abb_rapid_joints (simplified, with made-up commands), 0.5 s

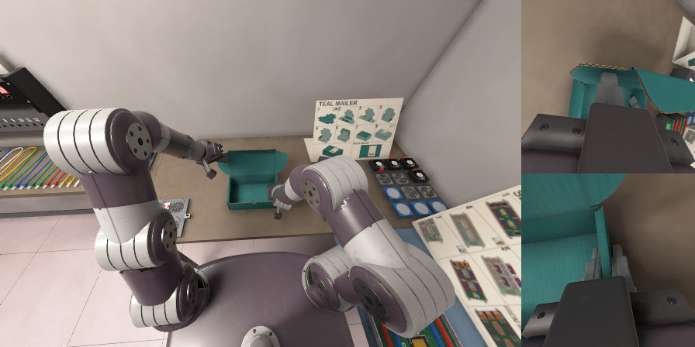R joints -19 -12 77 95 -141 25 158, 442 -117 876, 66 -5 -75, -2 -100 5, 14. L joints 1 26 -7 121 71 27 -57, 513 99 1015, 45 -43 -78, -2 -88 47, 0. Torso joints 673. Base. Head -5 52. Camera 15 -6 1542, 61 -5 -79, -9 -100 0
T_ROB_R: MoveAbsJ [-19.4,-12.2,77.2,95.5,-140.8,24.9,157.7], v10, fine, tool0;
T_ROB_R: g_MoveTo 14.1;
T_ROB_L: MoveAbsJ [0.9,25.8,-6.5,121.4,70.8,27.4,-56.8], v10, fine, tool0;
T_ROB_L: g_MoveTo 0.0;
Set_torso [673.1];
Set_base [0.0,0.0,0.0];
Set_head [-4.9,52.0];

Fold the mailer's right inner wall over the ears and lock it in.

T_ROB_R: MoveAbsJ [-22.1,-7.4,70.5,98.4,-130.0,28.1,148.0], v60, fine, tool0;
T_ROB_R: g_MoveTo 40.1;
T_ROB_L: MoveAbsJ [1.3,22.6,-5.3,124.6,73.1,27.4,-59.7], v30, fine, tool0;
Set_base [0.0,-0.1,0.0];
